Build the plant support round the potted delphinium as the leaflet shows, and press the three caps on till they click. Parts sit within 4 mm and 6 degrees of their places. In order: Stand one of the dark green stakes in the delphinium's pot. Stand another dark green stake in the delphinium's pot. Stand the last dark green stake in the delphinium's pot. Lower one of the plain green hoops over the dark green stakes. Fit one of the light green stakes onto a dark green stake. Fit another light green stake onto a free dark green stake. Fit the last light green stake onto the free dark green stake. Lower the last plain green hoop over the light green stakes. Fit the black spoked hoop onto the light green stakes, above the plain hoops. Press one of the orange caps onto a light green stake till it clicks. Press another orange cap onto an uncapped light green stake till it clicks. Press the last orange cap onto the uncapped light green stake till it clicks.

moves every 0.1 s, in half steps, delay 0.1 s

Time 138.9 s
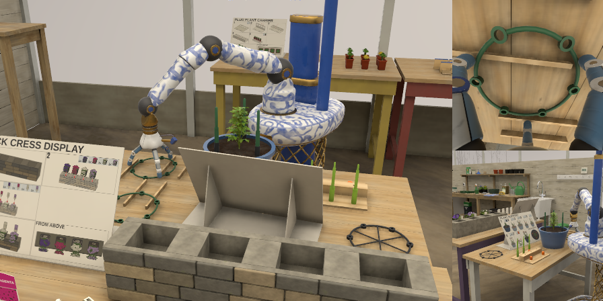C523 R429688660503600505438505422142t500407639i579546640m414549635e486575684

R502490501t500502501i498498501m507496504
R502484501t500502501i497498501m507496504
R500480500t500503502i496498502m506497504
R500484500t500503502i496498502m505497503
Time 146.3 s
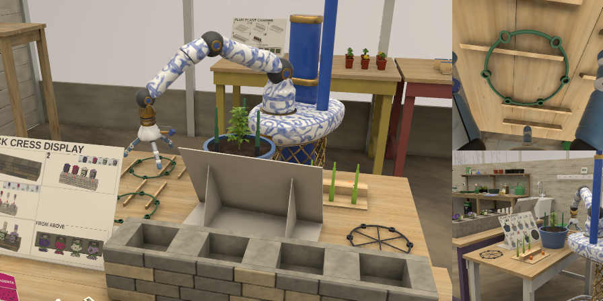C523 R428680659504600505440506420142t500393628i594554630m406554630e487571686

R497528503503496499500t500504503i496498502m504498502
R499532502
R499536502t500506504i495497504m505497504
R501534503t500501500i499499501m501499501
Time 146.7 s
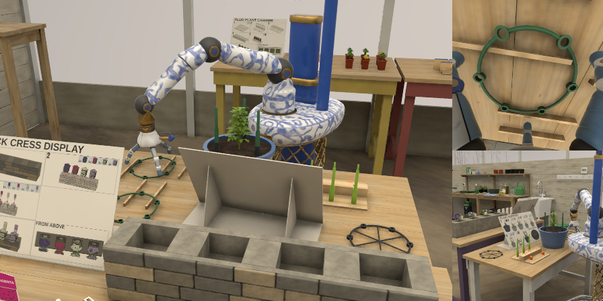C523 R428688660505600506442508419142t500398633i588551634m412551634e485578685

R501526503t500502502i495497504m505497504
Rt500503502i494497504m508496505
R502506501i493496504m510495506
Rt500504502i492496504
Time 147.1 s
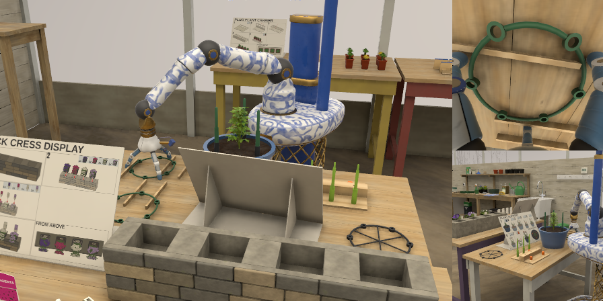C523 R427691660504600506441507419142t500402635i586549635m412550634e484579685

Rt500497499i501501499m501500501
Ri502502498
R504504500t500499500i499500501m501500501
R503498499500500500500t500505504i496498503m501500500
R501492498t500506504i496498504m501500500
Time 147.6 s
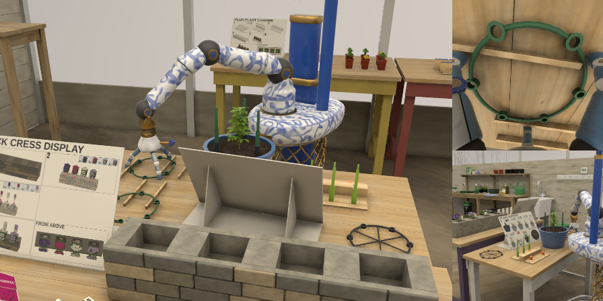C523 R427691661504600505441507419142t500399634i587550634m411551633e484579685

R501494498500500500500t500505504i496498504
Rt500505504i496498504
R502498501t500501500i497498501m503498502
Rt500504501i493496503m507496505
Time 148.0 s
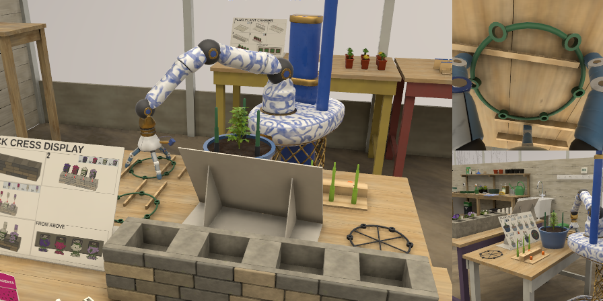C523 R427690660504600505441506419142t500405639i584549638m412551633e484578685

Rt500506502i491494505m511494507
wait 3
R500498500
R500496500
R502492501
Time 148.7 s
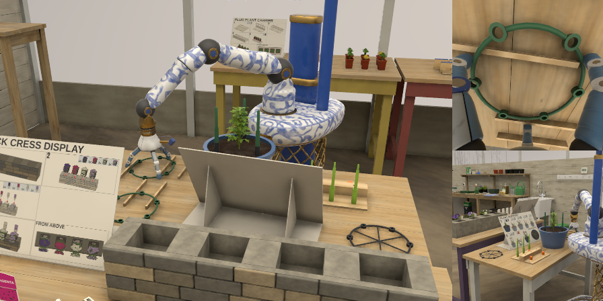C523 R427690660504600505441506419142t500406638i583548638m413550634e484578685

R502486501
R500480500
R500478500
R500484500m506497504
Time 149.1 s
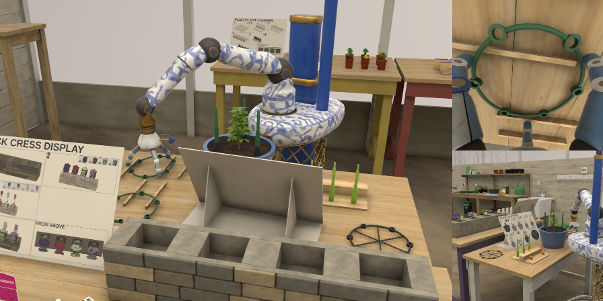C523 R427687660504600505441506419142t500407639i582548638m417548637e485576686

R500494500t500506504i492493505m505497503
hold
hold
Ri494495504m502499501
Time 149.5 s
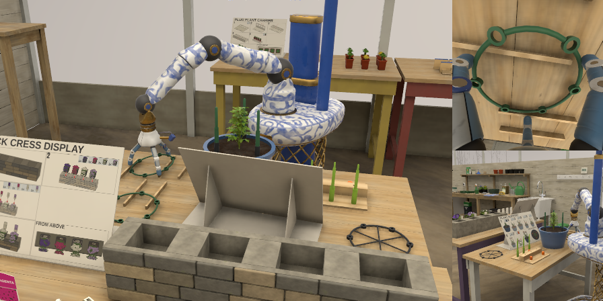C523 R428685660504600505441506419142t500407640i581548639m424544641e485575686

R500498500t500502501i498498502m499500500
R500496500t500499499i501500500m498501499
R498494499t500498498i501500499m497502498
R498488499t500498498i502501498m497502497
R498478499t500497498i502501498m497502497
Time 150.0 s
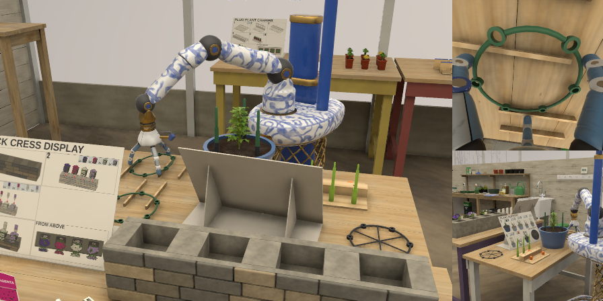C523 R427685660504600505441506419142t500405638i582549638m422545640e486574686

R501472498t500494495i505503496m493504496
R501472498t500488490i511506492m486508491
R501482498t500489490i511506492m487508491
Ri508504494m490506493
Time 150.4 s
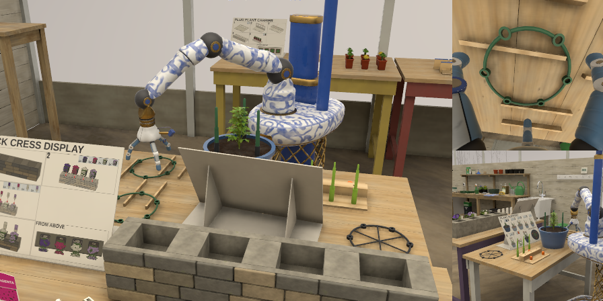C523 R427680660504600505441506419142t500399634i587551634m415549636e487572686

hold
R500500500t500498499
hold
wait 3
R500510500t500505504i495497503m505497503
